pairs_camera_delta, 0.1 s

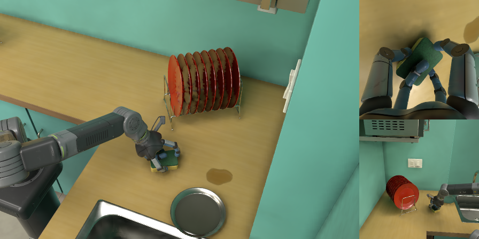R -58 138 1404, 42 54 73, 15 75 -64, 54, tips 0 -32 147, 51 0 146, 0 37 148, 14 0 122. Camera 1178, 0 -65 -76

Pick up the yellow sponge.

position x=+0 y=+0 z=+0 grip=-17 thumb thumb_x=+0 thumb_y=+3 thumb_z=-1 index index_x=+0 index_y=+0 index_z=+0 middle middle_x=+0 middle_y=-7 middle_z=-1 ring ring_x=+0 ring_y=+0 ring_z=-1
